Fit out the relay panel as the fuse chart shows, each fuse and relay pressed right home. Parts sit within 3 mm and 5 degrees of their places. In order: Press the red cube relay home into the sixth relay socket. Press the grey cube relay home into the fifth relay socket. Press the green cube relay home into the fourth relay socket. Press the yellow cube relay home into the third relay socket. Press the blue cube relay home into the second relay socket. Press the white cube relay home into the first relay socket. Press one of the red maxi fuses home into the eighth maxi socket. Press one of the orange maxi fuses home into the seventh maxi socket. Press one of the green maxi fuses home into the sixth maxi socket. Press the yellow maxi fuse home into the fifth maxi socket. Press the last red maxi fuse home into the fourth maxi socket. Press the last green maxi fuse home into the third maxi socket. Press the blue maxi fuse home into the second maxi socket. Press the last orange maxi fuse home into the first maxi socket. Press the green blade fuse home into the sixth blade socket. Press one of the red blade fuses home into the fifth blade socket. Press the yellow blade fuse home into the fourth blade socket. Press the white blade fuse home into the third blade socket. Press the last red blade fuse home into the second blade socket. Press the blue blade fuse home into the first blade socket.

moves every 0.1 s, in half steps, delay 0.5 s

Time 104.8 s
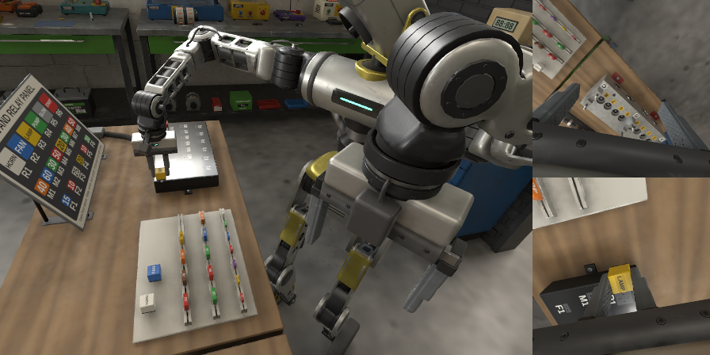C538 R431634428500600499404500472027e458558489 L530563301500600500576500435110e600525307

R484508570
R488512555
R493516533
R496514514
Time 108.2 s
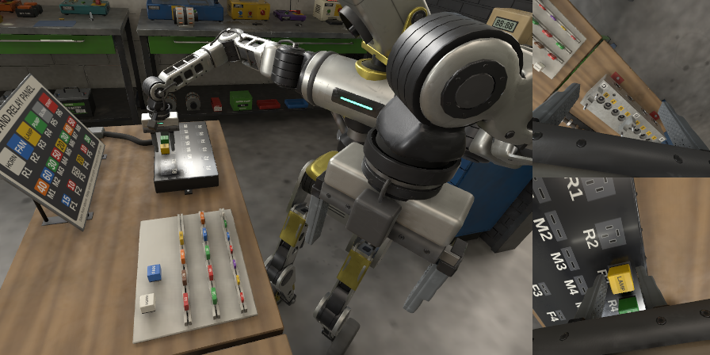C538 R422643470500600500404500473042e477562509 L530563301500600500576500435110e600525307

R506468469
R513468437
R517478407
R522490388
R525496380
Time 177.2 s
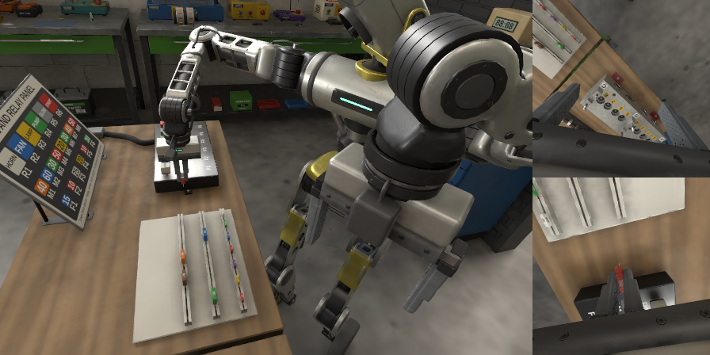C538 R448635426500600499404500473008e461559494 L530563301500600500576500435110e600525307

R482508582
R485512563
R490516539
R495516518
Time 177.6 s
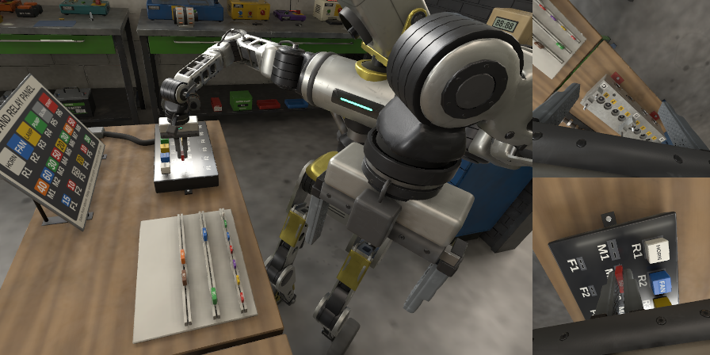C538 R442635454500600500404500473008e482563512 L530563301500600500576500435110e600525307

R499510504
hold
hold
hold
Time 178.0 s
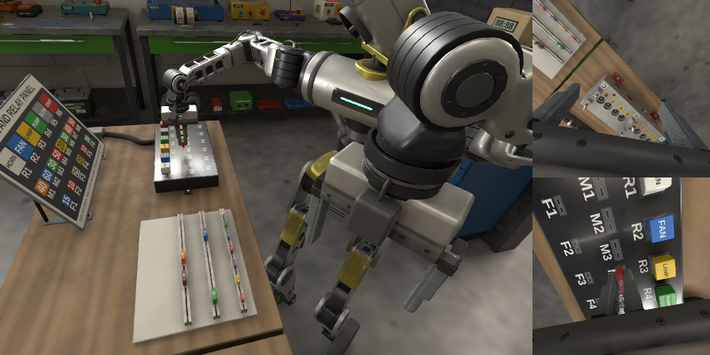C538 R437637473500600500404500473008e492564516 L530563301500600500576500435110e600525307

R498504500
R498506498
R498510498
R500512500
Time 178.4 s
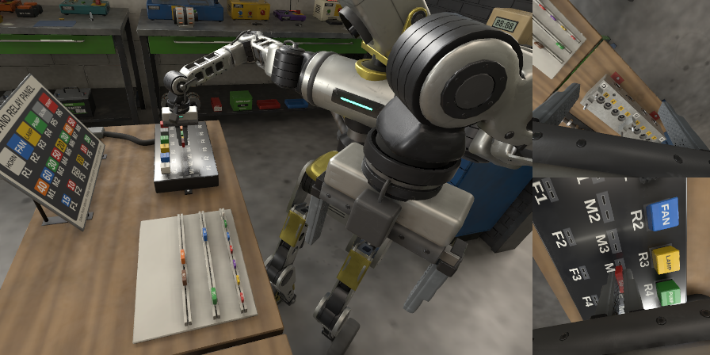C538 R437639476500600500404500473008e493564517 L530563301500600500576500435110e600525307

R500516500
R500522500e496508497
R500524500
R500522500
R500520500
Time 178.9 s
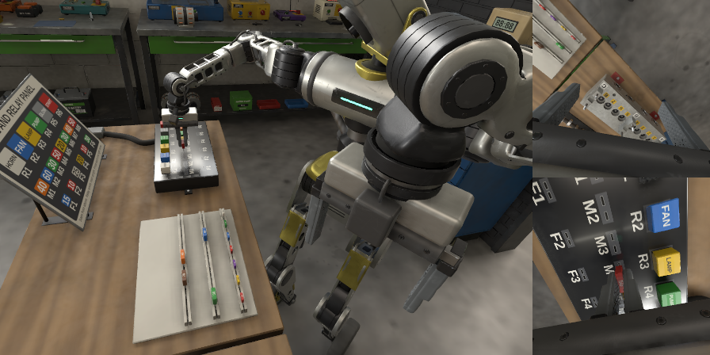C538 R437641475500600500404500473008e492564516 L530563301500600500576500435110e600525307

hold
R500508500
R500502500
hold
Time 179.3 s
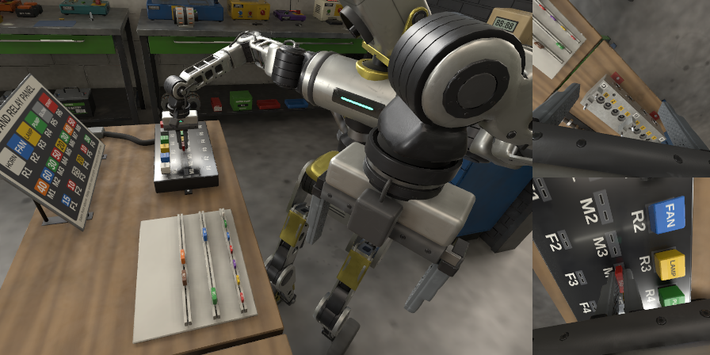C538 R437643475500600500404500473008e491565516 L530563301500600500576500435110e600525307

hold
hold
hold
R500500500500500498514
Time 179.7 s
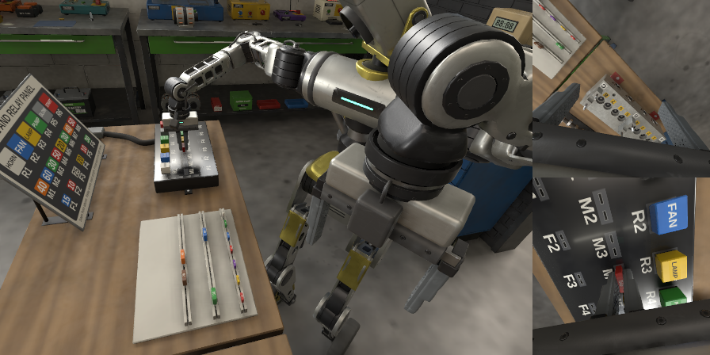C538 R437644475500600500404500473008e491565516 L530563301500600500576500435110e600525307

hold
hold
R500498500
hold
R500496500
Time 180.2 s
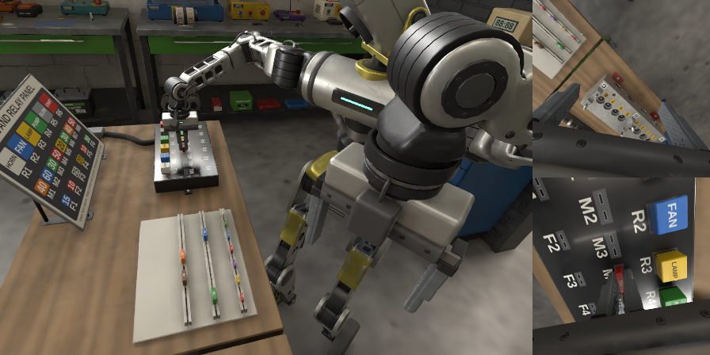C538 R437644475500600500404500473009e491565516 L530563301500600500576500435110e600525307

R500484500
R501472494
R511468463e498502500
R524470429e483500494
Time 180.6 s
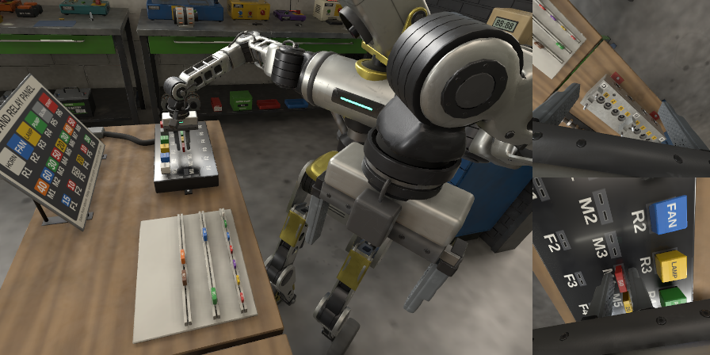C538 R437644475501600500404501473022e491565516 L530563301500600500576500435110e600525307

R532480400e458496482
R539492384500500500500e438494469
R541498379e423490457
R542498377e411484441
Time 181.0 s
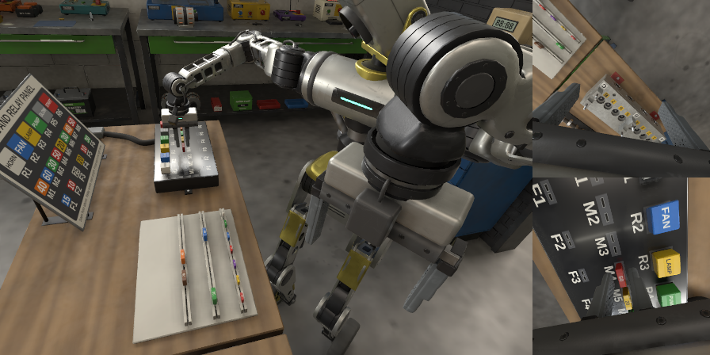C538 R437640475501600500404501473022e492564516 L530563301500600500576500435110e600525307

R542500377e406482424
R540500376
R539500378
R542500377
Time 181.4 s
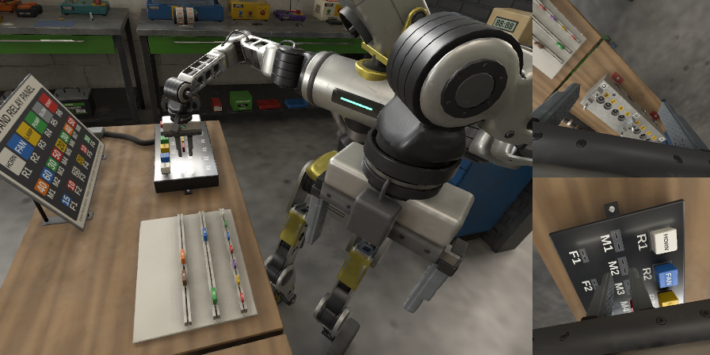C538 R444636454500600501404501473022e483564512 L530563301500600500576500435110e600525307

R542500377e434476365
R540500376e450476357
R540498376e468484358
R542500377e483492362
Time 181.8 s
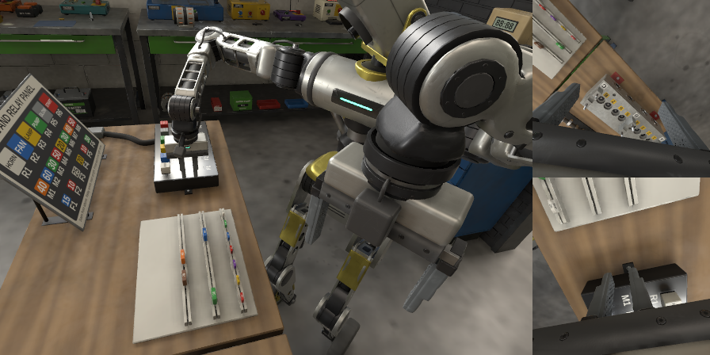C538 R453635427500600501404500473022e462559495 L530563301500600500576500435110e600525307

R542500377e499500366
R542498377e512504370
R541500379e523506378
R539502380
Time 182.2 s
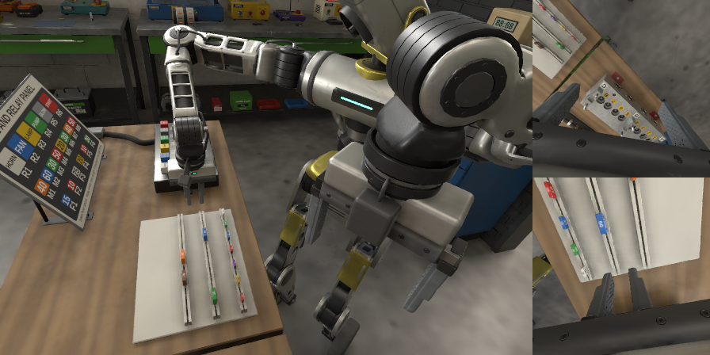C538 R463635396500600501404501473022e447554465 L530563301500600500576500435110e600525307

R536508390
R532514406
R522524428
R515532450
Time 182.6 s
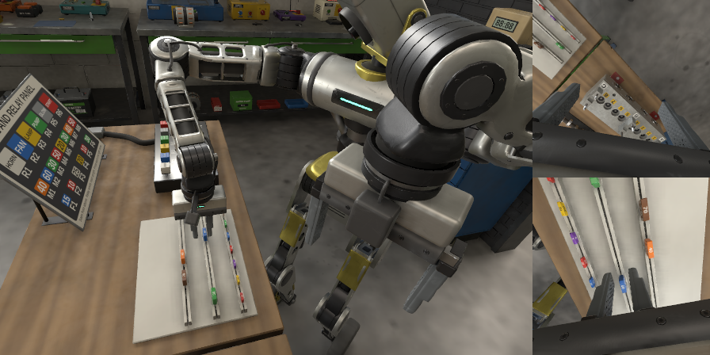C538 R473636369501600501404501473022e446553434 L530563301500600500576500435110e600525307

R506528473
R501520490
R498512498
hold
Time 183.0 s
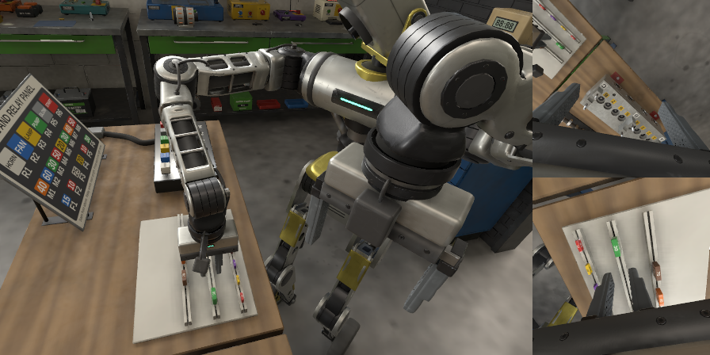C538 R481638346501600501404501473022e455557410 L530563301500600500576500435110e600525307

hold
hold
R500512500
R502524500
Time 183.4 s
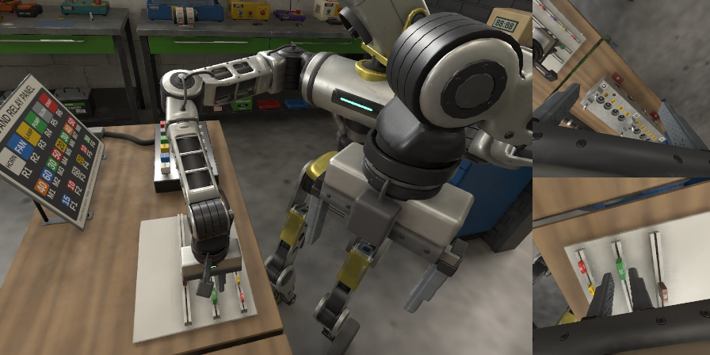C538 R482643341501600501404501473022e459562404 L530563301500600500576500435110e600525307

R502530500
R500528500
R500518502
R500510502
hold
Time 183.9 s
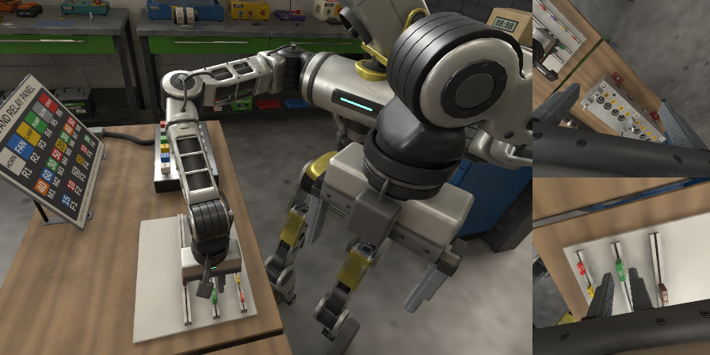C538 R482644340501600500404501473022e459562403 L530563301500600500576500435110e600525307

hold
R500500498500500500478
hold
R500500500
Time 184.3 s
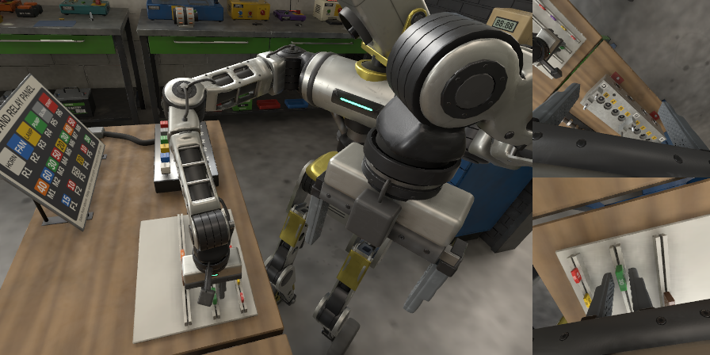C538 R482650341501600500404501473022e460566403 L530563301500600500576500435110e600525307

hold
hold
hold
R500486500
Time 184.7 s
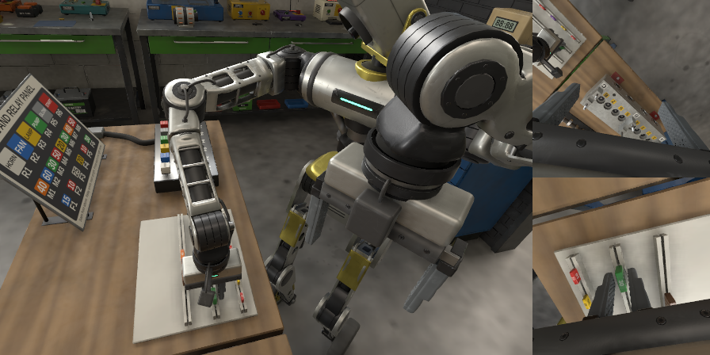C538 R482651341501600500404501473008e460566403 L530563301500600500576500435110e600525307

R498470502
R494448515
R489432535
R476442569500500500500
R466464600e453462592
R462484614e457474603
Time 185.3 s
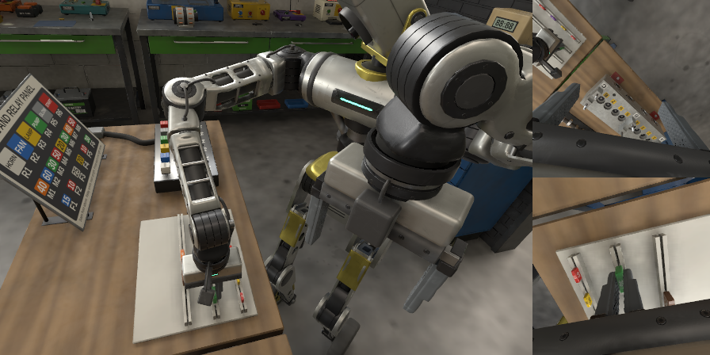C538 R482649341501600500404501473008e460565403 L530563301500600500576500435110e600525307

R461496618e464484614
R459502619
R459502619
R461502620
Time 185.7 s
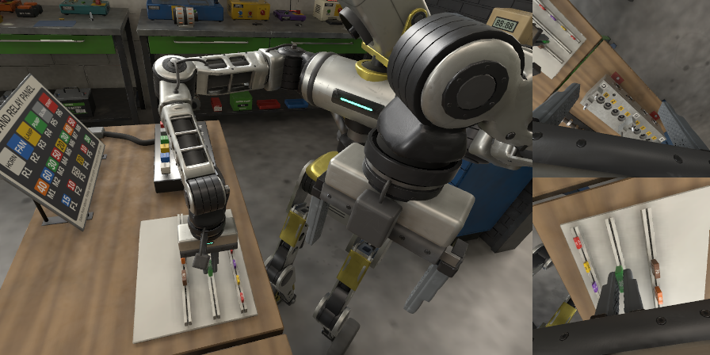C538 R479637349500600500404500473008e454557412 L530563301500600500576500435110e600525307

R461500618
R459500617
R459500617
R461502618
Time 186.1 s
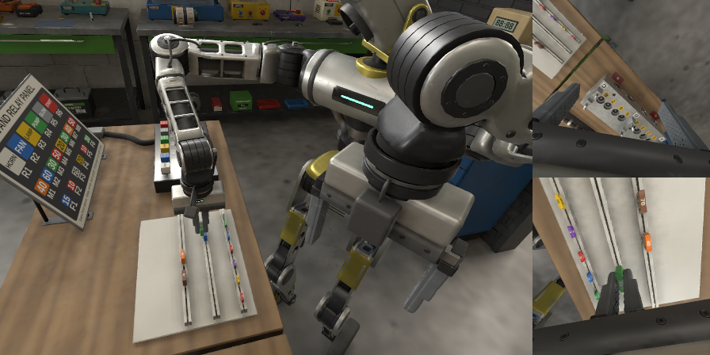C538 R469635378500600499404500473008e445553437 L530563301500600500576500435110e600524307

R459502617e571526627
R459500617e586532617
R459500617e591532602
R461502616e593528586
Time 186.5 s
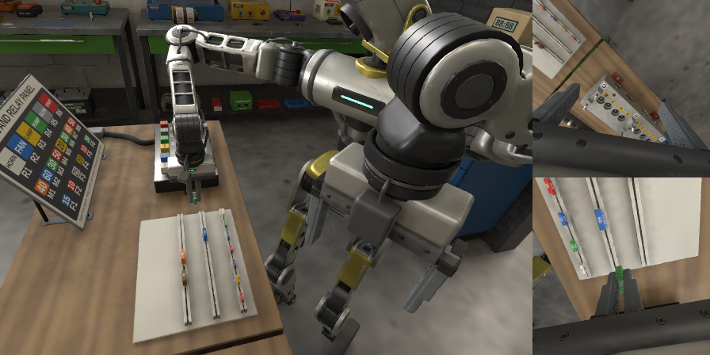C538 R461635401500600499404500473008e448554467 L530563301500600500576500435110e600524307

R461502616e589524567
R465502604
R469506591
R473510573
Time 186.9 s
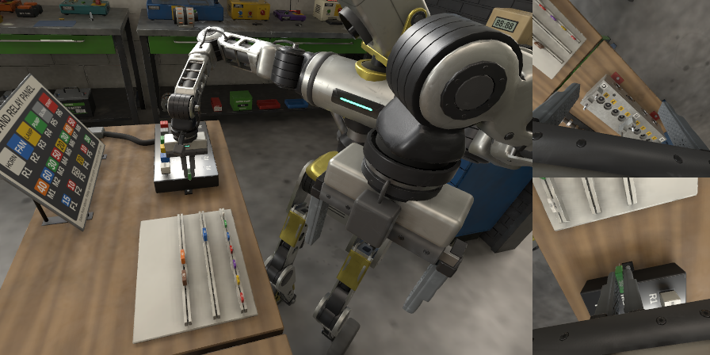C538 R451635431501600499404500473008e463560496 L530563301500600500576500435110e600525307

R480512554
R490514531
R496514514e504508501
R497510504
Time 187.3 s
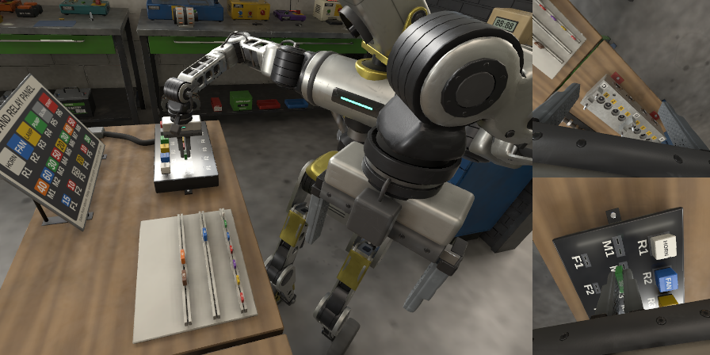C538 R443635455501600499404500473008e482565512 L530563301500600500576500435110e600525307

hold
hold
hold
R500504498
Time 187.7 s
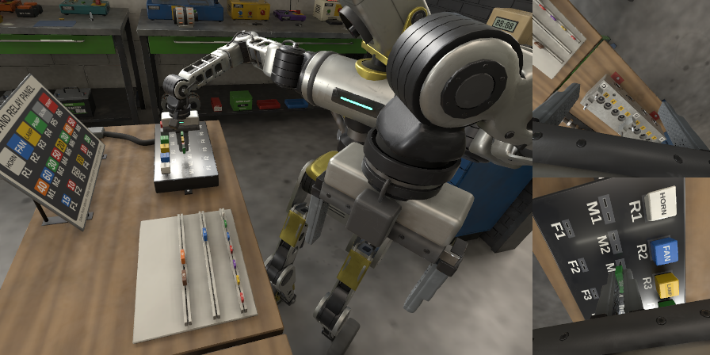C538 R440638465501600500404501473008e488564515 L530563301500600500576500435110e600525307

R500508498
R500510498
R500512500
R500516500
R500520500
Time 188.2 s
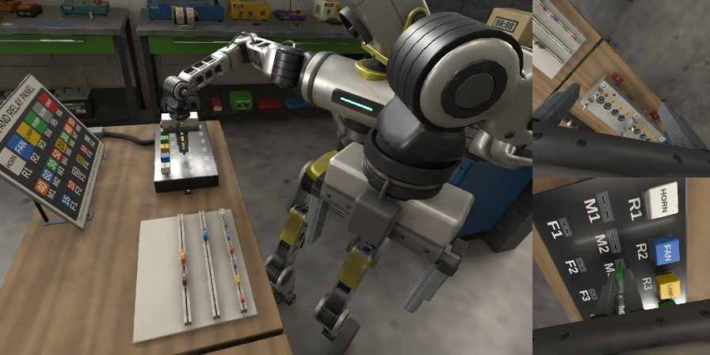C538 R440639465500600500404500473008e489566515 L530563301500600500576500435110e600525307

R500522500
R500524500
R500522500
hold
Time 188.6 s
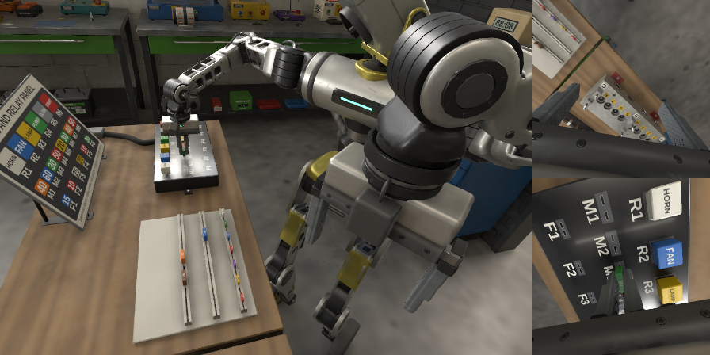C538 R440641465500600500404500473008e488565514 L530563301500600500576500435110e600525307

R500508500
R500504500
R500502500
hold
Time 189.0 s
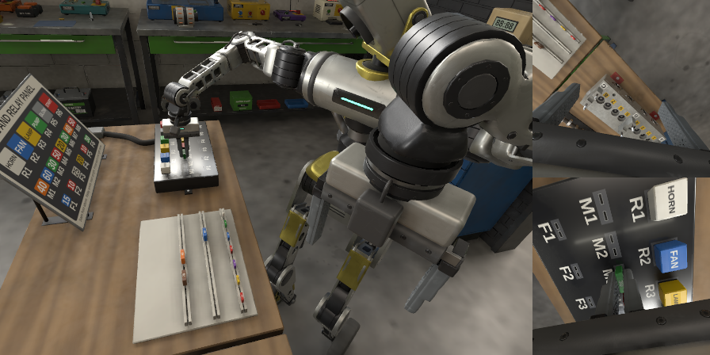C538 R440644465500600500404500473008e487565514 L530563301500600500576500435110e600525307

hold
R500502500500500500514
R500500500
hold
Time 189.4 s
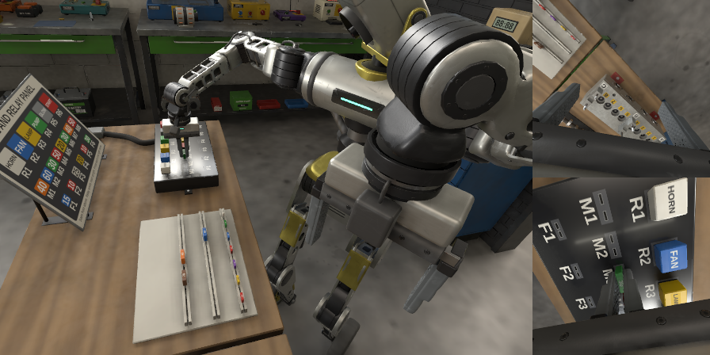C538 R440644465500600500404500473008e487565514 L530563301500600500576500435110e600525307

hold
R500498500
R500494500
R500484500
R503472494e508504503
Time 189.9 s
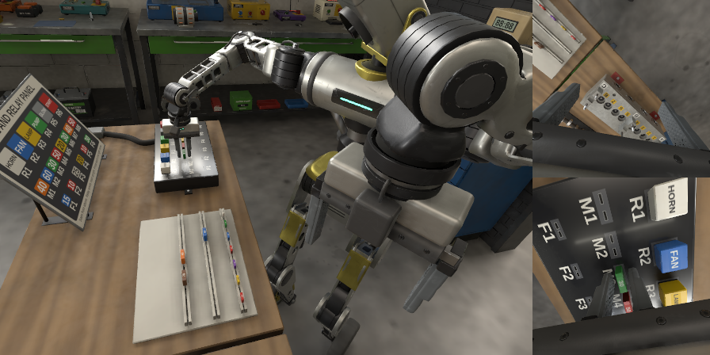C538 R440644465500600500404500473022e487565514 L530563301500600500576500435110e600525307

R514468462e491504495
R527470425e466496483
R537480398e444494470
R543492385
R546498377
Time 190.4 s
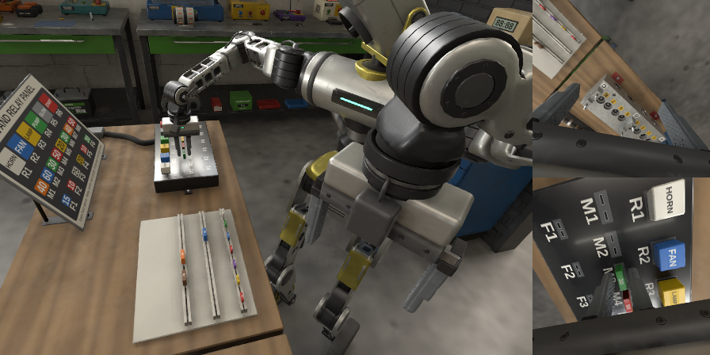C538 R440642465500600500404500473022e487565514 L530563301500600500576500435110e600525307

R548500377
R548500377
R548500376
R546500375
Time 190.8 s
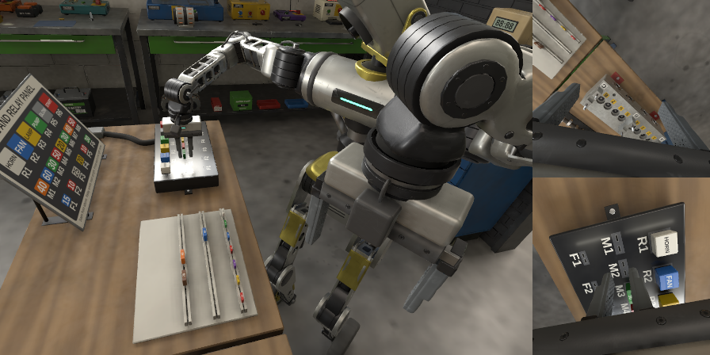C538 R445636450500600500404500473022e481565511 L530563301500600500576500435110e600525307

R545502379
R542508389
R536514402
R527524423
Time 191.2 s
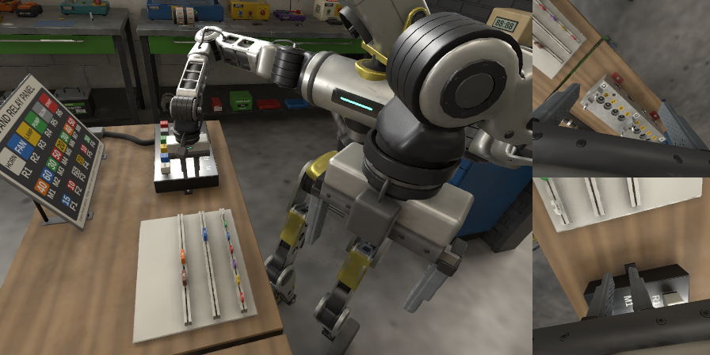C538 R455635423500600501404500473022e459558491 L530563301500600500576500435110e600525307

R518530446
R508528471
R504522488
R500512498
